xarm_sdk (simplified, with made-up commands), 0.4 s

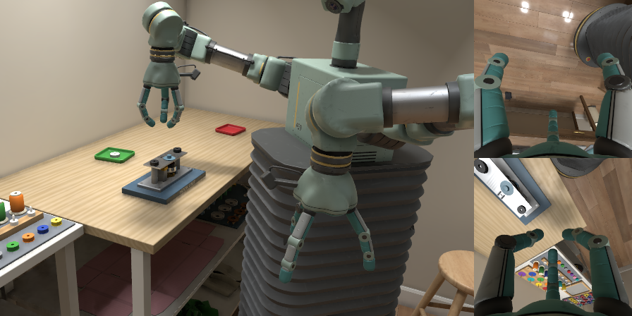R 457 -105 248, 1 0 -100, 29 96 1, 35, tips 0 -26 147, 22 13 146, -22 13 146. L 280 428 175, 0 0 -100, 0 -100 0, 142, tips 0 82 147, 71 -41 147, -71 -41 147. Base. Camera 599 954 555, -29 -89 -35, -96 29 6
right.set_servo_cartesian([457.2, -105.3, 248.3, 179.7, 0.3, 163.3])
right.set_gripper_position(211)
right.move_thumb(0.0, -25.9, 146.7)
right.move_index(22.3, 12.6, 146.1)
right.move_middle(-22.3, 12.6, 146.1)
left.set_servo_cartesian([280.1, 428.3, 175.3, 179.9, 0.1, 0.0])
left.set_gripper_position(850)
left.move_thumb(0.0, 82.0, 146.6)
left.move_index(71.1, -41.1, 146.5)
left.move_middle(-71.1, -41.0, 146.5)
base.move(0.0, 0.0, 0.0)

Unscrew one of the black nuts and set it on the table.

right.set_servo_cartesian([461.2, -189.2, 180.6, 179.9, 0.3, 152.5])
right.set_gripper_position(214)
right.move_thumb(0.0, -25.9, 146.2)
right.move_index(22.6, 12.7, 146.2)
right.move_middle(-22.6, 12.7, 146.2)
left.set_servo_cartesian([280.1, 428.2, 175.4, 179.9, 0.2, 0.0])
base.move(0.1, 0.0, 0.0)
